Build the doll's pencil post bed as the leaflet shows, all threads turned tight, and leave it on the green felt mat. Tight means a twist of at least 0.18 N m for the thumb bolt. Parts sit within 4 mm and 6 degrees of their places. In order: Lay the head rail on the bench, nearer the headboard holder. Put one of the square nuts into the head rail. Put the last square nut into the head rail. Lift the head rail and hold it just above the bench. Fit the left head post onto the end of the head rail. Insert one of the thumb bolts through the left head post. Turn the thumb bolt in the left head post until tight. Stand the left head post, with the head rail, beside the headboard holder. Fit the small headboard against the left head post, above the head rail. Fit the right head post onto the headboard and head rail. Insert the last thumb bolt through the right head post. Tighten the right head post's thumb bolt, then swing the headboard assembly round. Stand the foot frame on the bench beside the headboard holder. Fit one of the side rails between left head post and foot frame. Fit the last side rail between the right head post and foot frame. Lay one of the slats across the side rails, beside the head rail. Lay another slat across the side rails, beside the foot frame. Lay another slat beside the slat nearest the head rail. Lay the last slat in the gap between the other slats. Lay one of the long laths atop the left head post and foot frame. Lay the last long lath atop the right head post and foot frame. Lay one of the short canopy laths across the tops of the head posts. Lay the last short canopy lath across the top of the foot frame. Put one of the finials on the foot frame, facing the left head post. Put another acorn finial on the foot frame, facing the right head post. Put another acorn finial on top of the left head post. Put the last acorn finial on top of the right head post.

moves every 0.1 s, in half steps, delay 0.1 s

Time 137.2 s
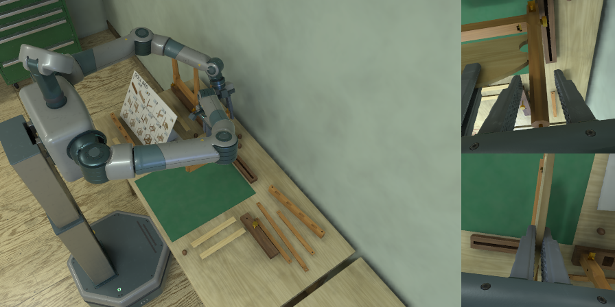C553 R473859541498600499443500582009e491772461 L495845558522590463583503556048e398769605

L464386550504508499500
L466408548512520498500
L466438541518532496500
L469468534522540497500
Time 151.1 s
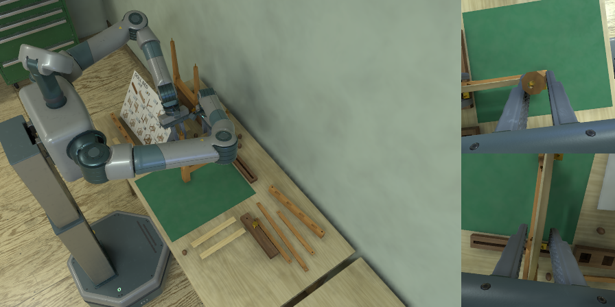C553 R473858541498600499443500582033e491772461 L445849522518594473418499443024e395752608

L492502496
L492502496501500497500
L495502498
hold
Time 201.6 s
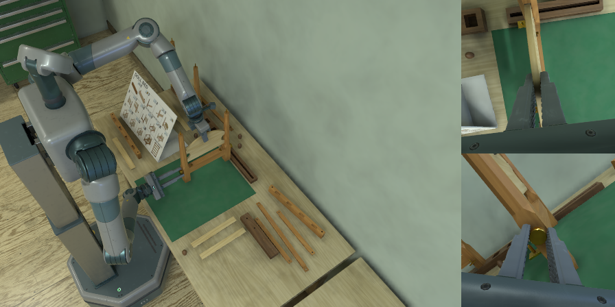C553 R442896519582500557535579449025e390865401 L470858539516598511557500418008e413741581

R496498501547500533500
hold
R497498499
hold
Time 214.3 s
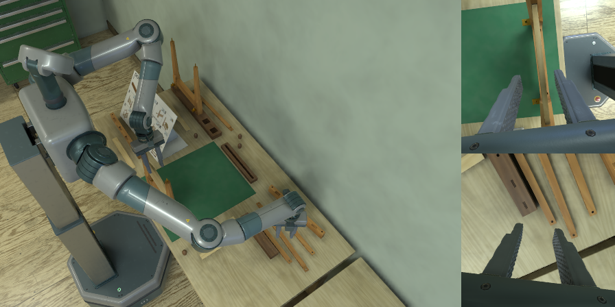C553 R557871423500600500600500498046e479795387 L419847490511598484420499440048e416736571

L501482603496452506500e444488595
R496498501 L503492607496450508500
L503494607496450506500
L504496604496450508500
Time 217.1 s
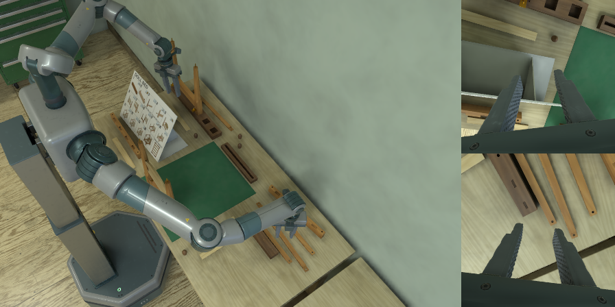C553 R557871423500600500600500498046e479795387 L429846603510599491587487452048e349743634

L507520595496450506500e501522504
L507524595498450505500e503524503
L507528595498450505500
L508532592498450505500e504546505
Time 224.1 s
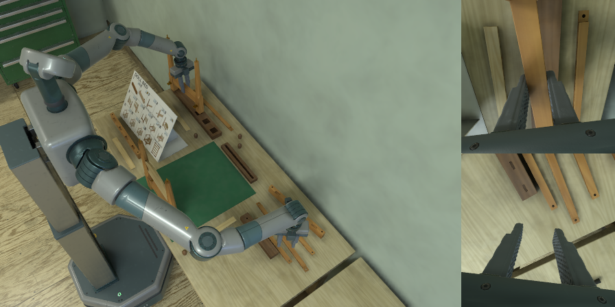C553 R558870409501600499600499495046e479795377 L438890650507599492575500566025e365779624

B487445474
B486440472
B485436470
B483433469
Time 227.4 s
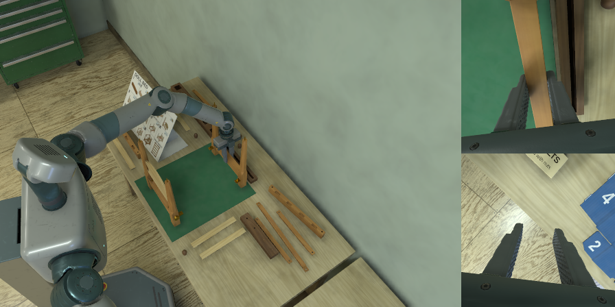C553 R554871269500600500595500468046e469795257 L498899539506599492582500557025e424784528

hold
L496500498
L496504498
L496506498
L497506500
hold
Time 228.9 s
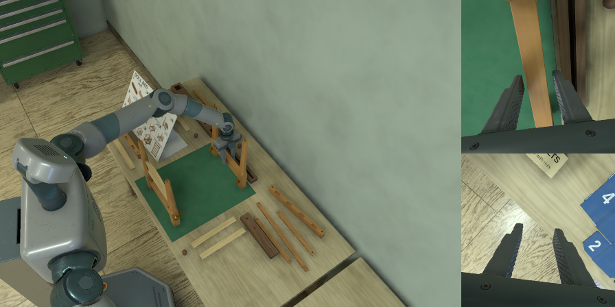C553 R554871268500600500595500468046e469795257 L498901539506599492582500557043e425786527

L496492501
L496480501
L491452502
L486422501
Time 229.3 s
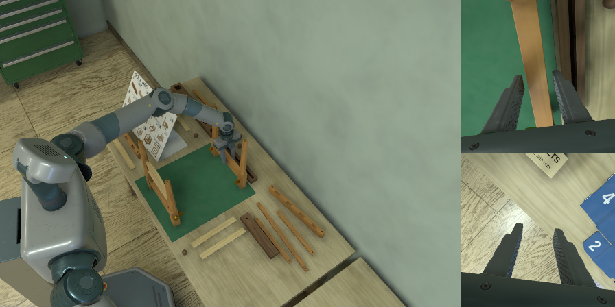C553 R554871268500600500595500468046e469795257 L498900539506599492582500557043e425785528

L467398492
L442392475
L413406470500500500497e411420561
L385432475e392446562
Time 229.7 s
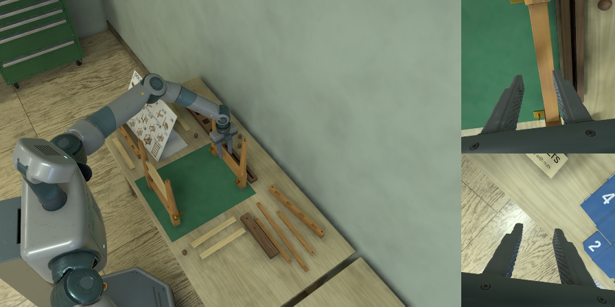C553 R554871268500600500595500468046e469795257 L493884537506599492582499557043e418773534

L366458490500500503500e377474559
L357476501e372488552
L354486508500500503500e369494544
L352490512e368494537
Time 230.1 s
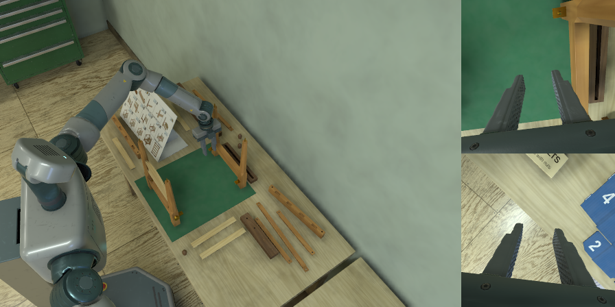C553 R554871268500600500595500468046e469795257 L472877535506600493582499557040e398765545

L352494515500500503500e363508529
L353498519502500503500e362512522
L355504525
L357508531
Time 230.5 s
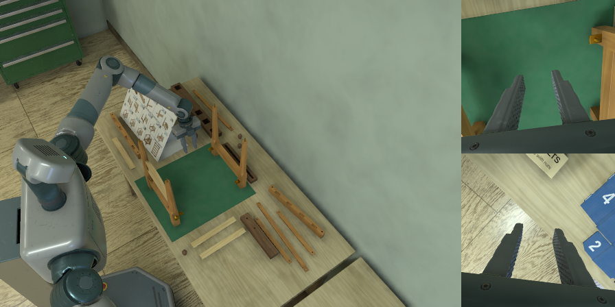C553 R554871269500600500595500468046e469795257 L449877538505600494582499557040e375766550

L357514536502500503500
L358518540
L360524543
L362528549502500503500
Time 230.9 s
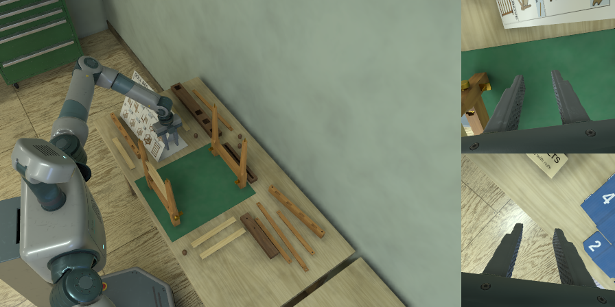C553 R554870269500600500595500468046e470795257 L426879544504600495582499557040e352767551

L366530551
L368532557502500503500
L372536562502498503500
L375540567
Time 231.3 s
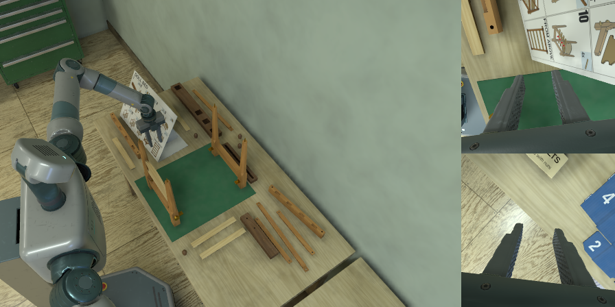C553 R554870269500600500595500468046e470795258 L404884552503600496582500557040e334768548

L379542572504500502500
L381544575504500502500
L384546578e478490494
L387548583504500502500e494490499
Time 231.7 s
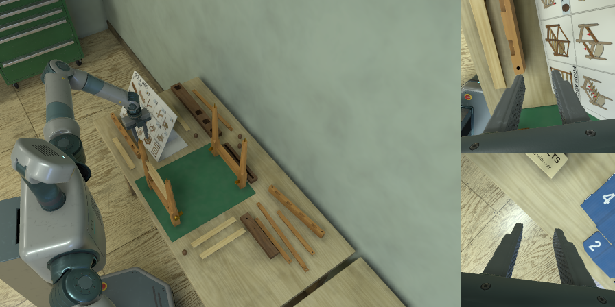C553 R554870269500600500595500468046e470795258 L385891564502600497582500557040e324767545

L392550587e511494504
L396550589504500502500e524502509
L407546583
L422540573504500502500
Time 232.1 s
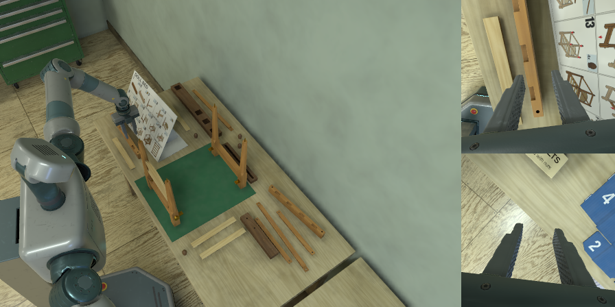C553 R554870269500600500595500468046e470795258 L367900578501600498582500557040e324766545

L439532559
L454524546
L468516531
L483508517
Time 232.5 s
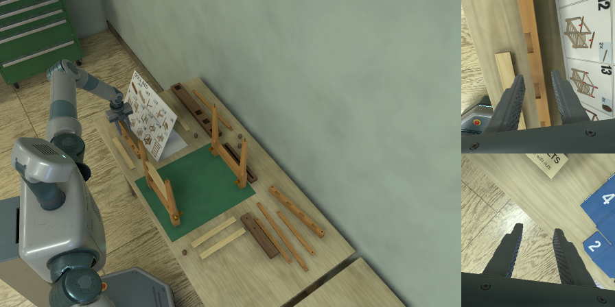C553 R554870269500600500595500468046e470795258 L358905588501600499582500557040e329768546

hold
hold
hold
hold
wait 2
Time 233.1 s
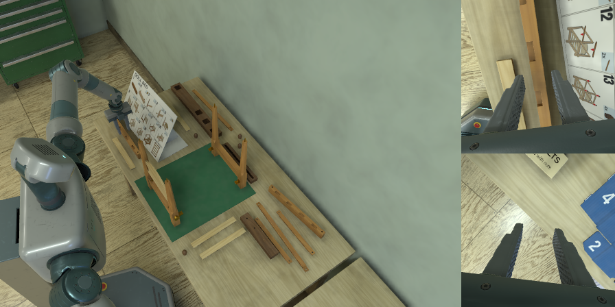C553 R554870269500600500595500468046e470795258 L356906589500600500582500557040e331769547

L500498497
hold
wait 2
L499510498
L497522500
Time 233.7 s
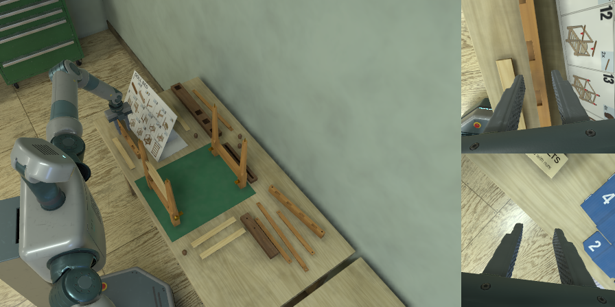C553 R554870269500600500595500468046e470795258 L356906589500600500582500557040e331769547

L498540501
L498552501
L497550500501500502500
L497540500e528534501
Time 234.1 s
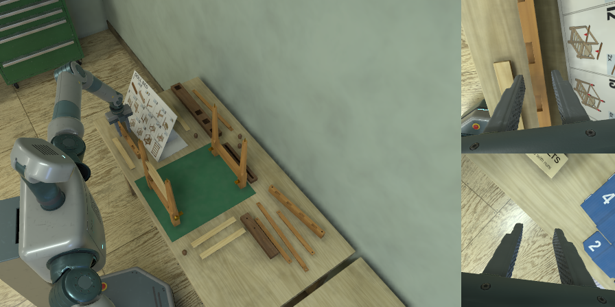C553 R554870269500600500595500468046e470795258 L356911589500600500582500557040e336772548

L497522500e513522501
L496510498
hold
L499498498500500500460
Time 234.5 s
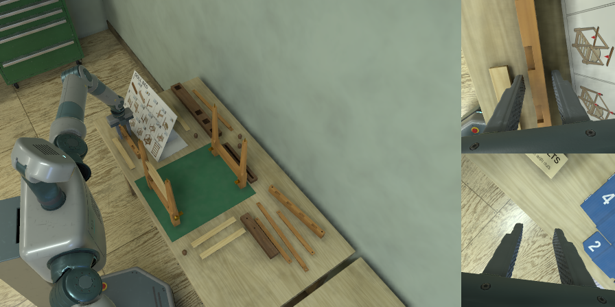C553 R554870269500600500595500468046e470795258 L356917589500600500582500557040e340776548

L499498498
hold
hold
hold
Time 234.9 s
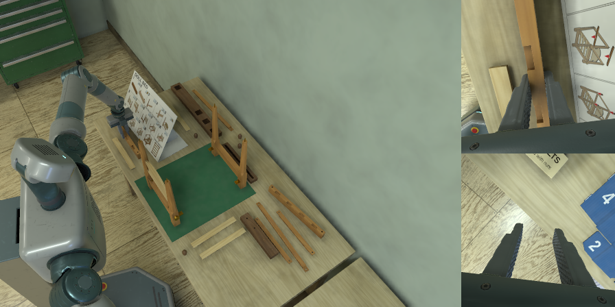C553 R554870269500600500595500468046e470795258 L356917589500600500582500557019e340776548

hold
L499488498
L499478498
L499458498
L499446498
L497446500
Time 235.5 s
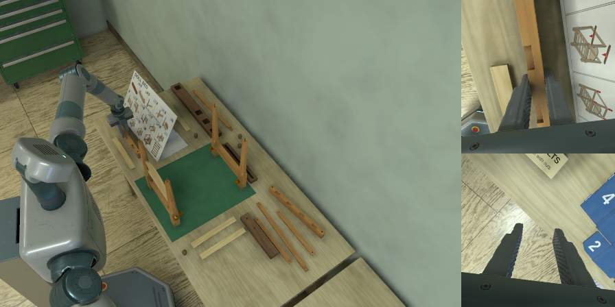C553 R554870269500600500595500468046e470795258 L356914589499600500582501557019e338774548

L499456498
hold
hold
hold
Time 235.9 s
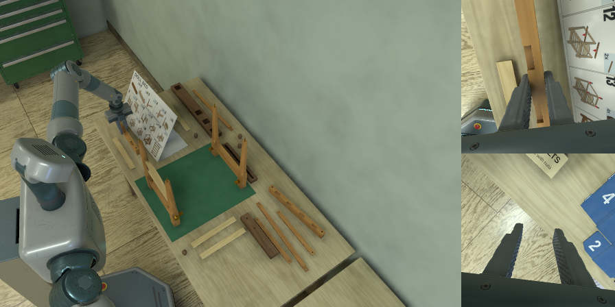C553 R554870269500600500595500468046e470795258 L356907589499600500582500557019e332770547

L500496500
hold
hold
B502502503
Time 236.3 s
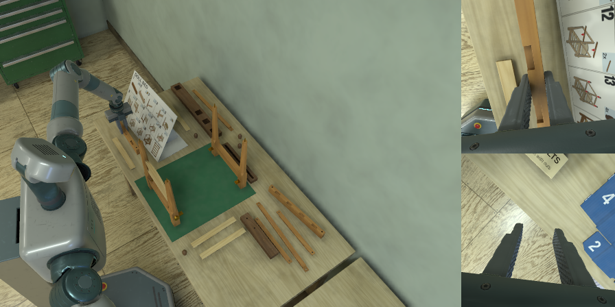C553 R554870269500600500595500468046e470795258 L356907589499600500582501557019e332770547

B507506512
B514512526
B522518540
L501504504499500498500 B528523552
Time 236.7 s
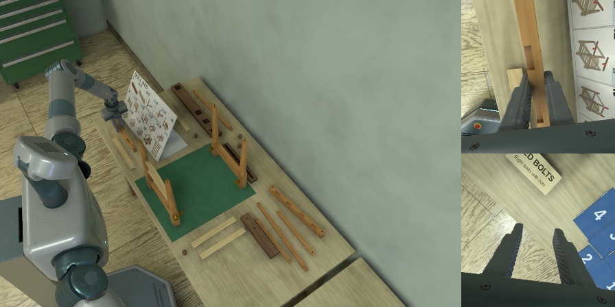C553 R562871282501600501596500473046e476795265 L348906592499600500579500561019e328770549

B533528562
B537532570
B539534575
B540535576
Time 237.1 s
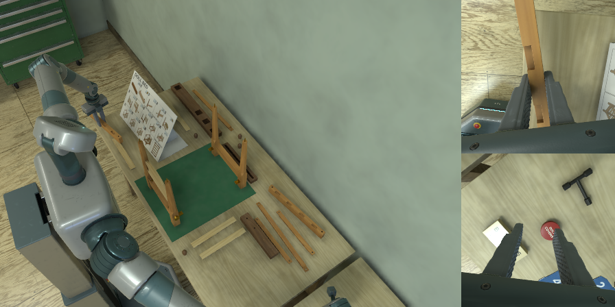C553 R587871338500600500600500491046e504795302 L319907603500600500566500575019e308770555

L496498500 B539535576
B537533573
B534530567
B530526557
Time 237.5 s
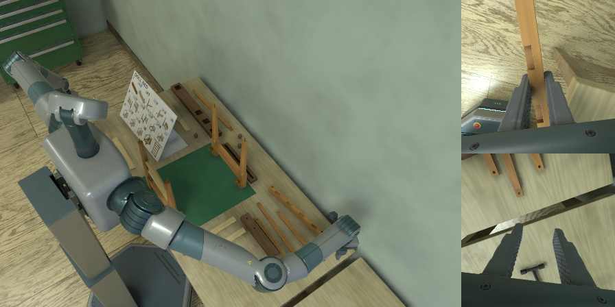C553 R601870408500600500599500513046e528795354 L282907607500600500548500588019e282769558

B525521546
B518515534
B510508520
hold
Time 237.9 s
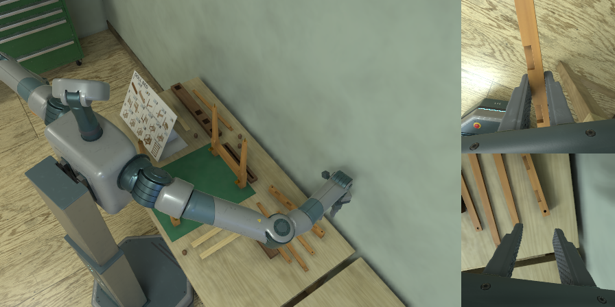C553 R603870448500600500597500525046e538795389 L261907606500600500537500593019e264769557

hold
hold
hold
hold
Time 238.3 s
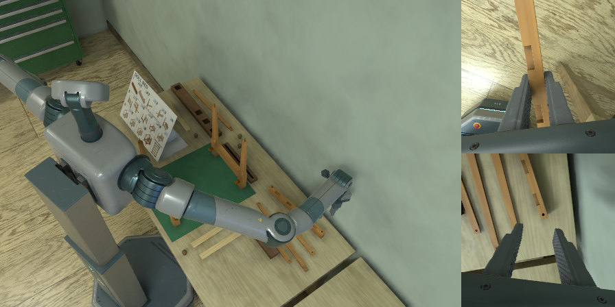C553 R603870448500600500597500526046e538795392 L260906605500600500537500593019e263769557

R498498504
hold
hold
hold
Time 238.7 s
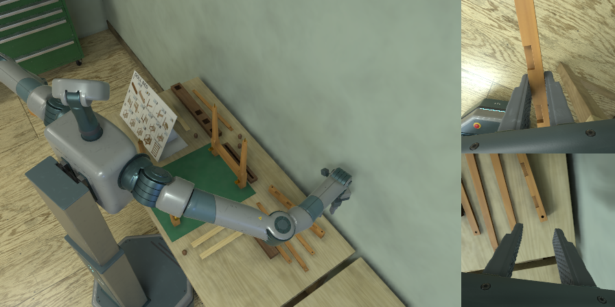C553 R603870449500600500597500526046e539795393 L260907606500600500537500593019e263770557

hold
hold
hold
R494500502500506500496 L500484500
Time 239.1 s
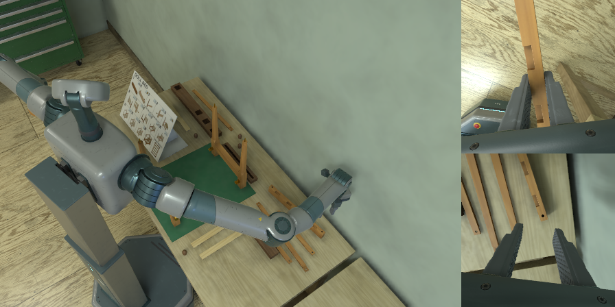C553 R603870449500600500597500526046e539795393 L260907606500600500537500593019e263770557

R488500505500512500500 L502464502
R480502509500522500500 L504432506
R475504513500530500500 L508404508
R469508520500538500500 L510380510
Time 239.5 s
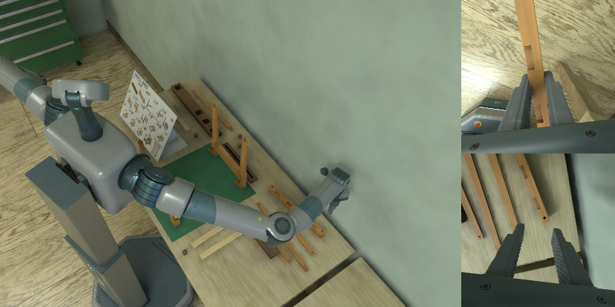C553 R601871450500600500598500518042e538795392 L261901607500600500537500593019e261767554

R467508522500544500500 L516366509500502500500
R467508526502548500500 L520358509500504500500
R467508524502550500500 L526354507500506500500e463466438
R469510524502550500500 L532354504500506500500
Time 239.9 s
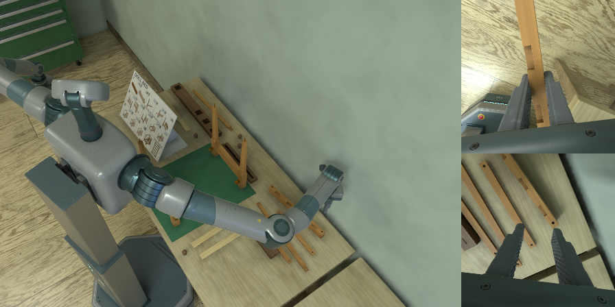C553 R596872454501600500600499494042e538797392 L264880608500600500538500592019e254759544

R469510522500550500500 L538354502500508498500
R473510521500550500500 L544356498500510498500
R475510521500550500500 L552360494500512498500
R477510519500548500500 L561364487500514500500
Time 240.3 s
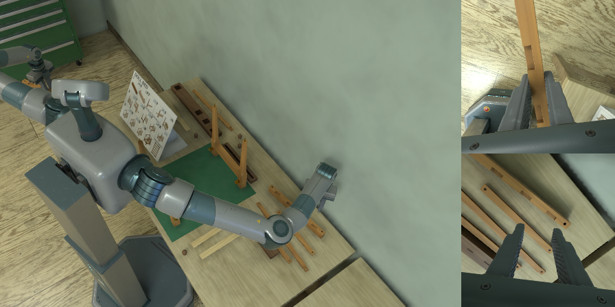C553 R591874458501600500594499466042e537799392 L270856609500600500542500591019e249754535

R477510519500548500500 L569368483500516500500e491486476
R479510519500548500500 L579374476500518500500e495490486
R481510519502550500500 L585378474500520500500e498498494
R483508517502550500500 L593388468500522500500
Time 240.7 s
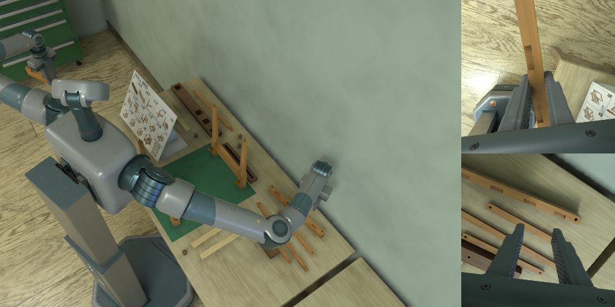C553 R587876461501600499581499442042e536801393 L282835607500600501550500586019e247751530

R485510515500550500500 L600396463498524498500
R485512515500550500500 L608406457498526498500
R485516515500550500500 L614414452498528498500
R487518515500548500500 L620424450500530500500
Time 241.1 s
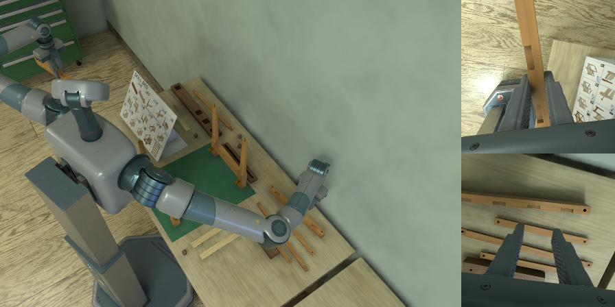C553 R585877464501600500561499421042e536804395 L298818601500600500562500579019e248750531

R489520515500548500500 L626434446500532500500e527524559
R491520512500548500500 L627442442500532498500
R491524512502550500500 L629450440498532498500
R491526512502550500500 L631460438498534498500
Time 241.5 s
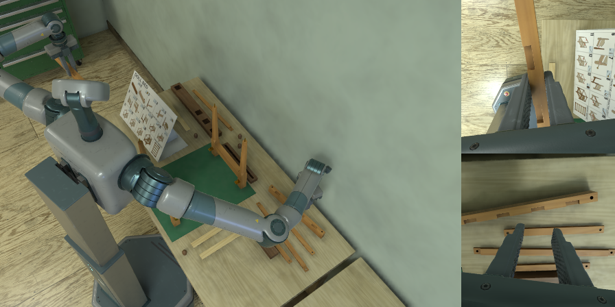C553 R583881467501600499537499407042e535807397 L318808593500600501574500567019e251753539

R493528512500550500500 L633468436498534498500
R493528512500550500500 L635476433498534498500
R493528514500548500500 L635480431498534498500
R493530512500548500500 L637486429498536498500
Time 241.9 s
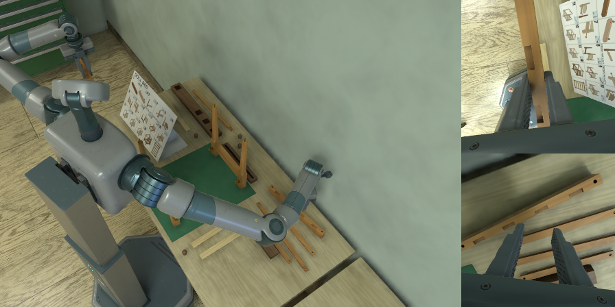C553 R582886469500600500510500400042e534810399 L339803583500600501586500552019e260757553

R494532510500548500500 L635490429498536500500
R494534510500550500500 L635494429500536500500e642534619
R494534510500548500500 L627496432500534500500
R496524508500534500500 L592496450500524498500
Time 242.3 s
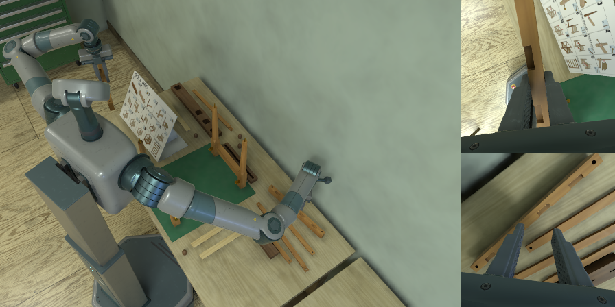C553 R581891471500600499482499402042e532813402 L361802572500600501594500534019e279764572

hold
L515496487
hold
hold
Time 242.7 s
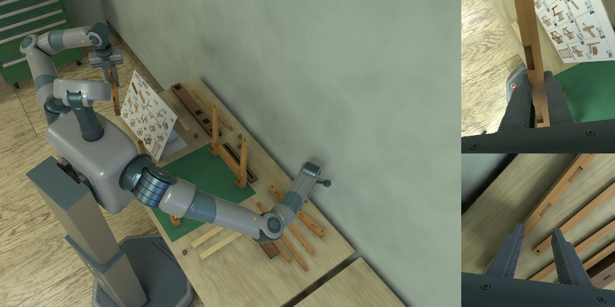C553 R581894472500600499471499404042e531815404 L370801567500600500597500526019e292766581

hold
hold
hold
R502500498 L500498498
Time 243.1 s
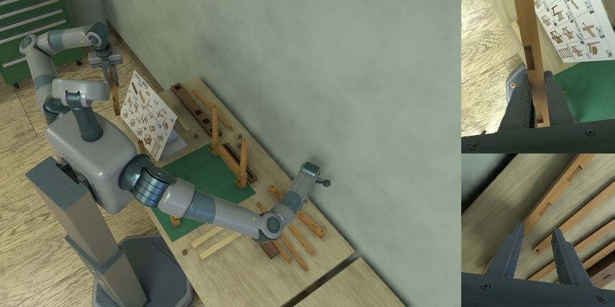C553 R581894472500600499471499404042e531816404 L370801567500600500597499526019e292766581

hold
hold
hold
R498512502500516498500 L541500478500512500500e553490527
